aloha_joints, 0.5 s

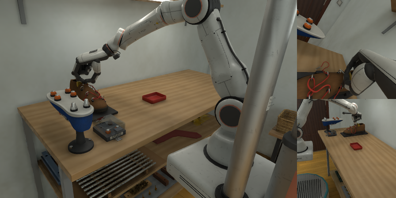R joints -12 25 90 46 46 -104, 715 288 127, 22 16 -96, 43 87 24, 0, tips 24 58 155, 27 75 157, 9 63 91, -15 60 82, -31 59 74. Torso joints 390. Base. Camera -253 597 445, 75 -55 -37, -58 -82 4
[-0.212, 0.430, 1.570, 0.811, 0.807, -1.807, 0.00, 0.024, 0.058, 0.155, 0.027, 0.075, 0.157, 0.009, 0.063, 0.091, -0.015, 0.060, 0.082, -0.031, 0.059, 0.074, 0.390, 0.000, 0.000, 0.000]

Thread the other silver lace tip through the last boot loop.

[-0.210, 0.441, 1.556, 0.812, 0.831, -1.845, 0.00, 0.025, 0.063, 0.153, 0.027, 0.070, 0.155, 0.009, 0.063, 0.091, -0.015, 0.060, 0.082, -0.030, 0.058, 0.074, 0.390, 0.000, 0.000, 0.000]
